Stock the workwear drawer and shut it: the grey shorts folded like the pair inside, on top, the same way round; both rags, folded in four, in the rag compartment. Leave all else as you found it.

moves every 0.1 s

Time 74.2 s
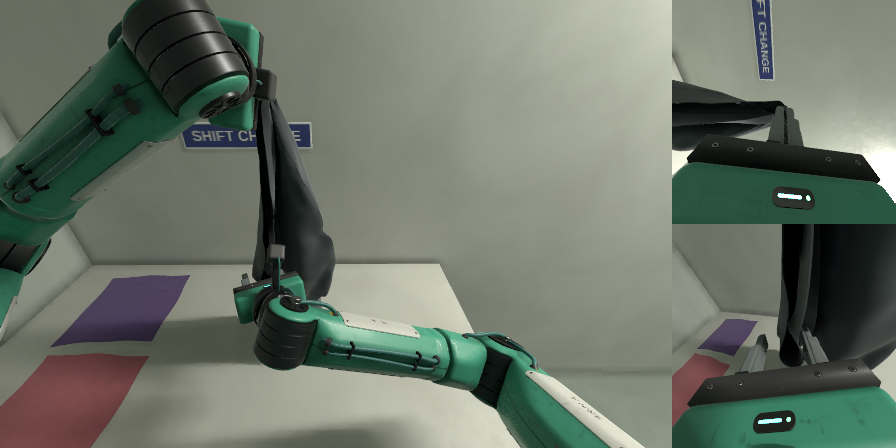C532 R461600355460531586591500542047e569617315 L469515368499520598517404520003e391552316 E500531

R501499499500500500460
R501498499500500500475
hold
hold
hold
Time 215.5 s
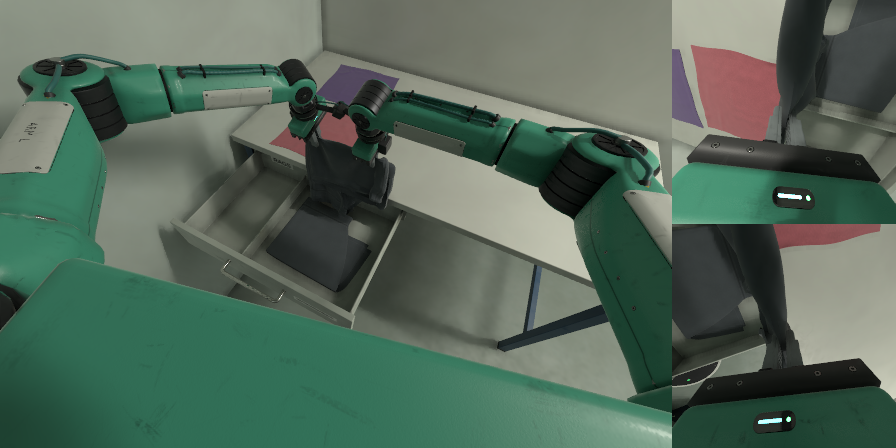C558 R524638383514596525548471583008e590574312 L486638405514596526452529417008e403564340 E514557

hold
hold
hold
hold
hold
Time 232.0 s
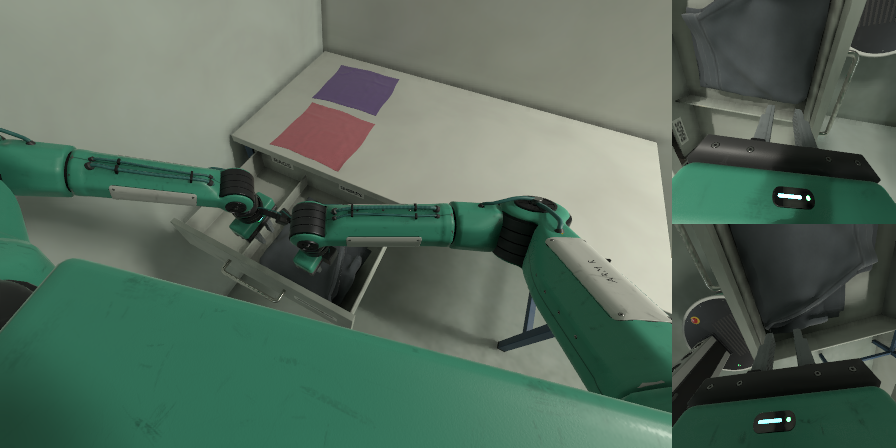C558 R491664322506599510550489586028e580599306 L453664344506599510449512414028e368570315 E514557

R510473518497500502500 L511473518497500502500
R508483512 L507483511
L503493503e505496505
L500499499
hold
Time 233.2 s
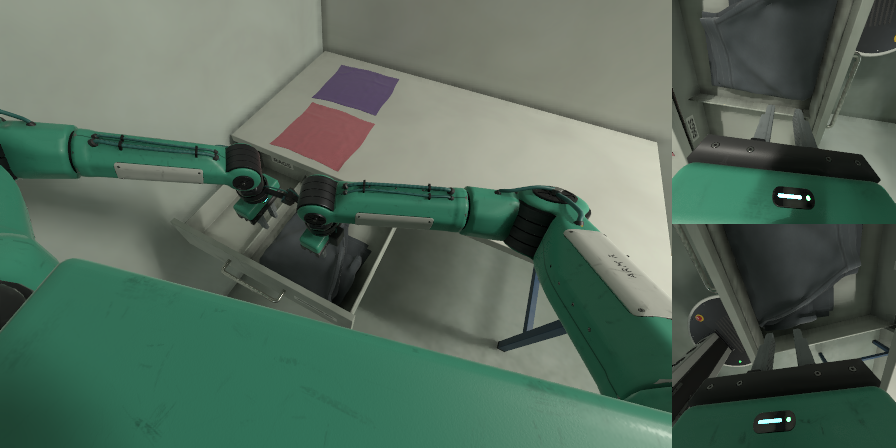C558 R494657327504600507550492586028e583595307 L456657349504600507449509414028e371567319 E514557

R503500507500507502503e503499500 L501499507499493500503
R505501514500514504505 L501500515497486499505
R506501517499516505500 L502501519496483499500
R506502517499516505500 L502502518496482499500
R506503517499516505500 L502503517497483499500
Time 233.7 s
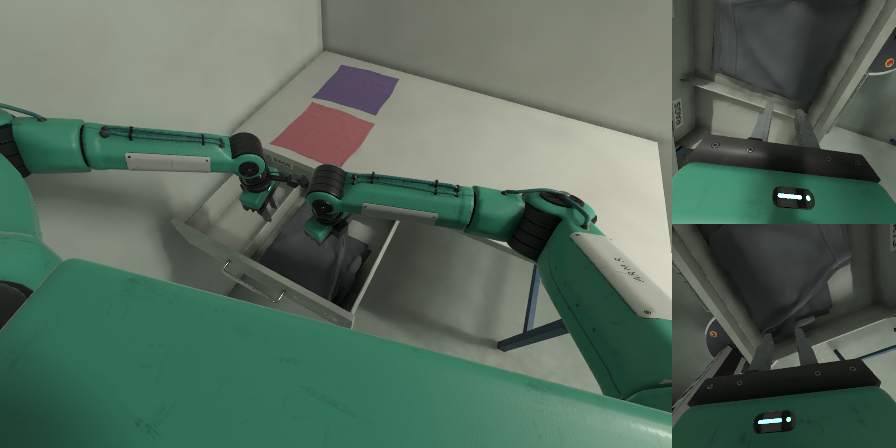C558 R496658334499600505568497573033e586597306 L456658357505600503471504404033e374568321 E514557

R505504516500516505505 L502504517497483499505
R505505516500516505500 L502505516497483499500
R505506516500516505500 L503505516497483499500e510503508
R505506517500515505500 L503506516497483499500e510502508
R504507516499515505504 L504507515497483499504
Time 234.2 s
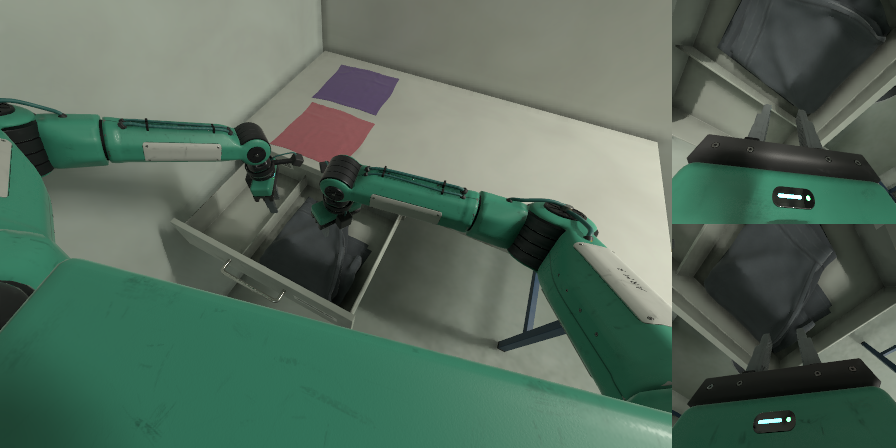C558 R498661343492599506587504550038e588601303 L457661366507600498503498400038e378570324 E514557

R504508516499516505500 L504508514496483499500
R504508516500516505503 L505508515497483499503
R504509515500516505500 L505508515497483499500
R504509516500516505500 L506509514497483498500
R503509516500516505500 L507509514497483498500
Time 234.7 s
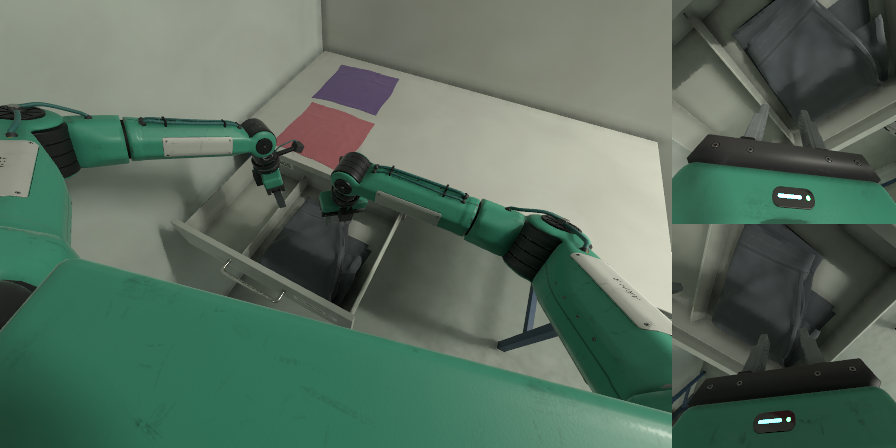C558 R500666353485599508597513521045e588606300 L459666375511599494534491407045e384575328 E514557

R503510515500516505505e498507496 L506510513497483499505
R503511515500516506500e497506497 L507511512497483499500
R504511516499515505500 L508510512497484499500
R504512515499514503500 L508512512498486500500
R503514514498512501500 L507514512499487501500
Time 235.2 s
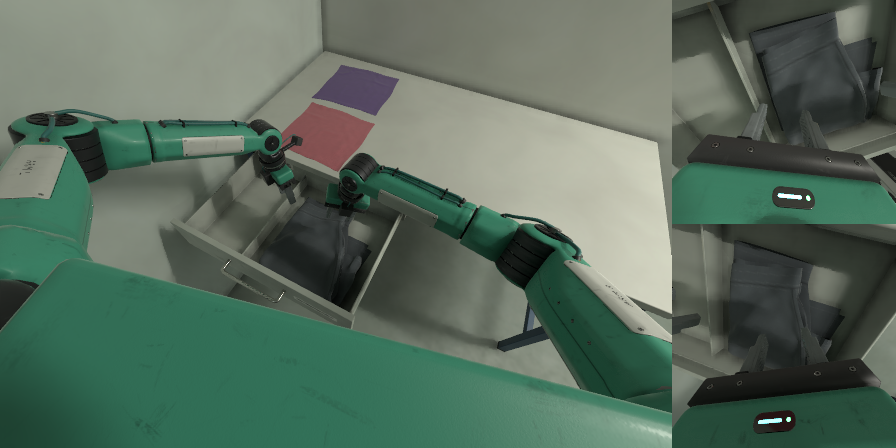C558 R501673362479597511597522492050e586610298 L463673382515599492561484422050e390580331 E514557

R503517514498511501500 L507516512499488502500
R503519514498511501503 L507519512499489502503e522510509
R503522514498511501500 L508522511500489502500
R503524514498511500500 L509523511500489502503
R502526514498511500500 L509525510499489502500
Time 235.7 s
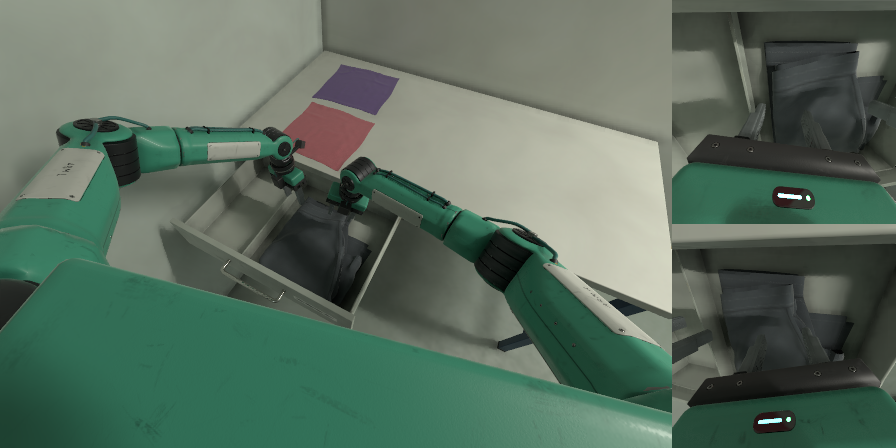C558 R502684370480597511593522471053e577613298 L467684389513599493576485437054e401586334 E514557

R502527514498511500500 L509526510499488502500
R502528513498512501500 L509527510500488502500
R502526512498511501503 L509525509500490502500
R502516507499506500500 L506515505500494501500
R501505501500502500500
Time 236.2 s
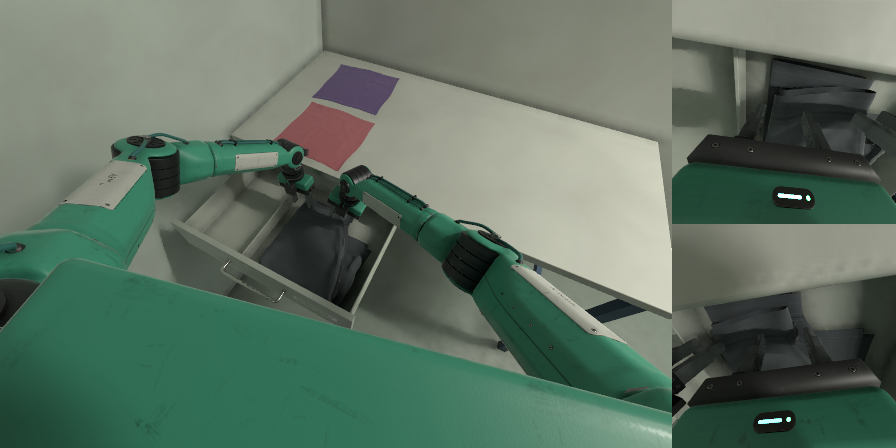C558 R503698377482598510586521454056e563615298 L471698394512599493587486453054e413595335 E514557

hold
L500498498501500500500
hold
hold
R500498499
R500498499
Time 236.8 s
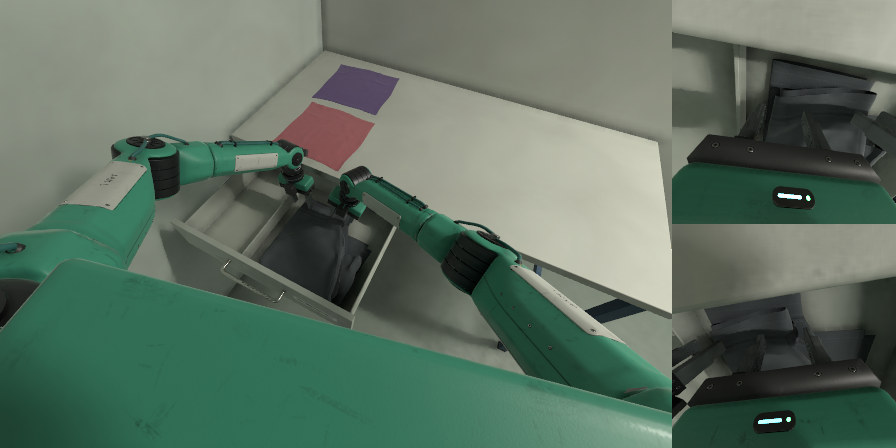C558 R503698377482598510586521454056e563615298 L471698394512599493587486453054e413595335 E514557

hold
hold
hold
L500498499
R500498498
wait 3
R501502499 L501502499
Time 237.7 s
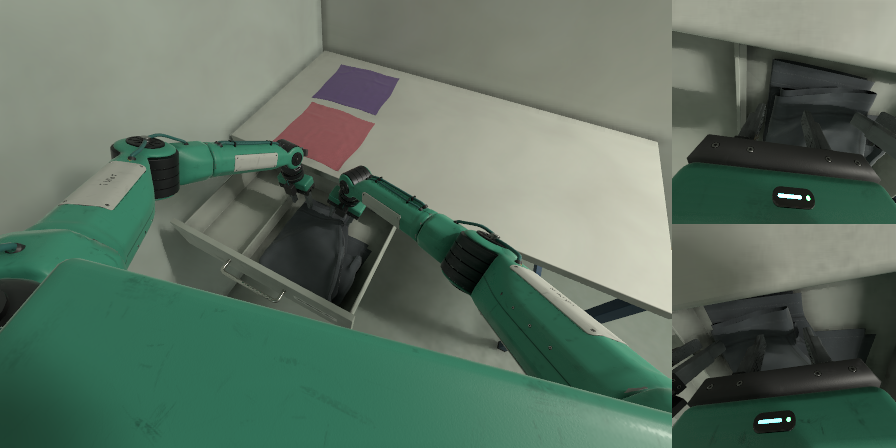C558 R503698377482598510586521454056e563615298 L471697394512599493587486453054e413595335 E514557

R502506499500500500497 L501506500
R502508499 L501508500
R502508499 L502508499
R501508499 L502508499
R501508499 L502507500
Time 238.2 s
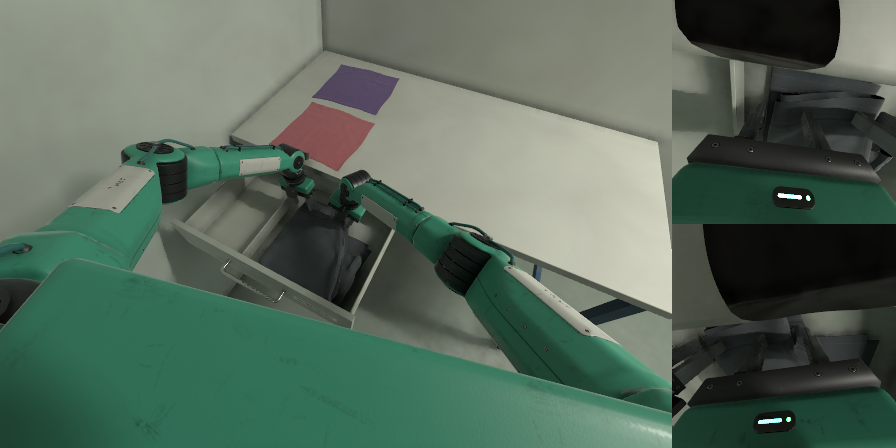C558 R503703377482598510586521454053e560616298 L471702394512599493587486453054e416598335 E514557

R501507499 L501507500e512505501
R502507499 L501507499
R501504499 L501504499
hold
hold
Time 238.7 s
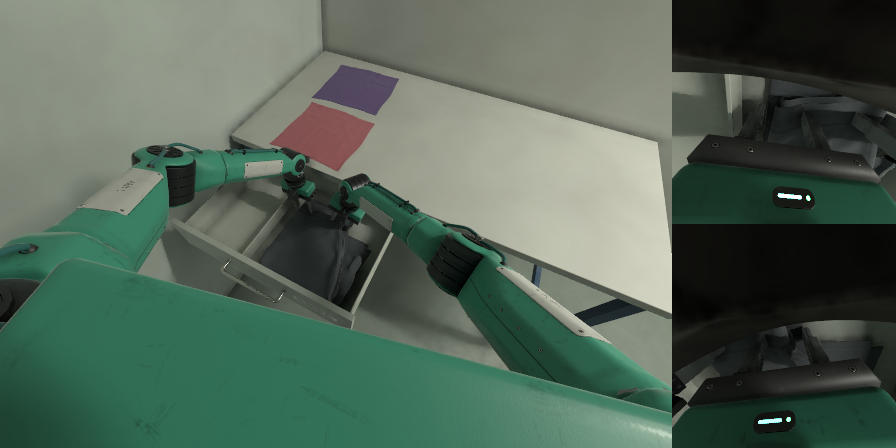C558 R503706378482598510586521454053e557616298 L471705395512599493587486453054e419600335 E514557

hold
R500500499500500501494 L502499498500500500493
R498500500501500501488 L503499498500500499487
R497500500501500502500 L503499498
R497500500501500502494 L503499498500500500495
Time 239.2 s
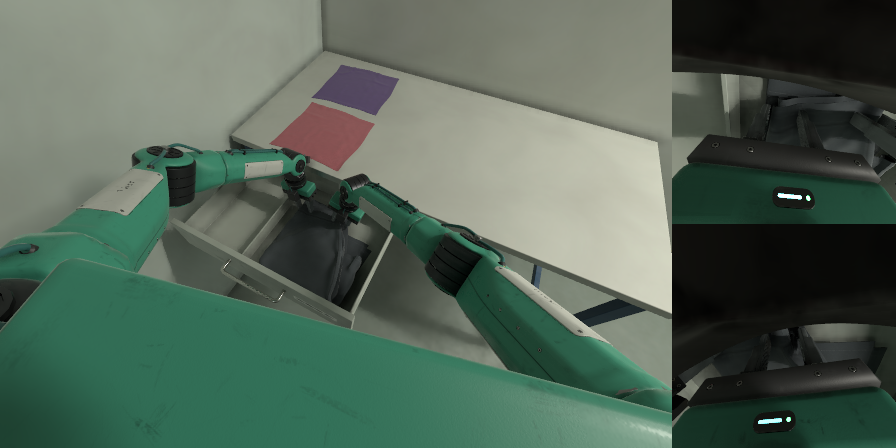C558 R503706378480597510586522454035e556616298 L472705395513599493587486453036e419600335 E514557

R497500500501500502500 L503499497
R497500500502500502494 L503499497500500499494
R497500500 L503499497
R497500500501500502500 L503499497
hold
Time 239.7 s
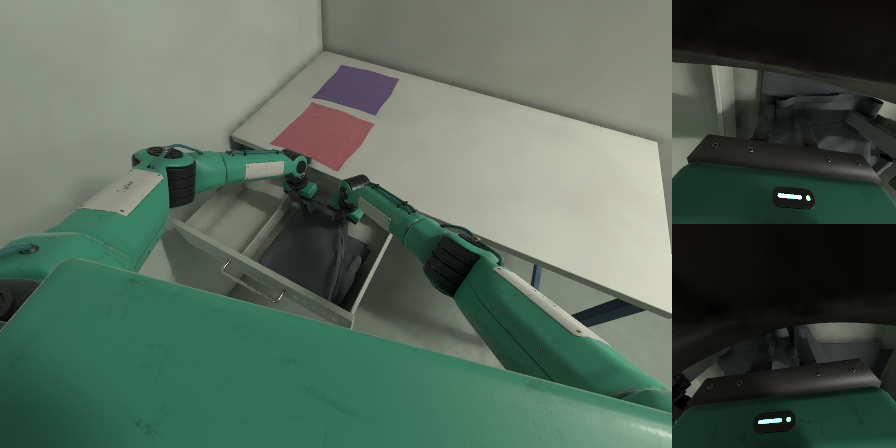C558 R501706379478597512585525454030e555616298 L473706394514599493587485453030e419600335 E514557

hold
L501499499
hold
R499500499501500501491 L501499499499500500492
R497500500501500502500 L502499498499500499500
R496500500502500503493 L504499497499500498491
R496501500502500504500 L504499497499500497500
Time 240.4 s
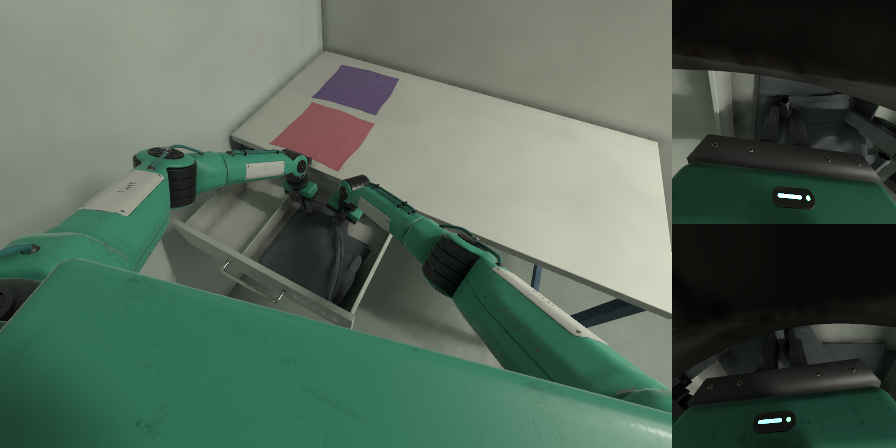C558 R500706380476596513585527454015e555616297 L474706393515599492587483453014e419600335 E514557

R498501500502500504492 L504500497499500497494
R498501500502500503500 L504500498499500498500
R498501500502500503495 L504500498498500498495
R498501500502500503495 L503500498498500497495
R499501500502500503495 L503501497499500497500
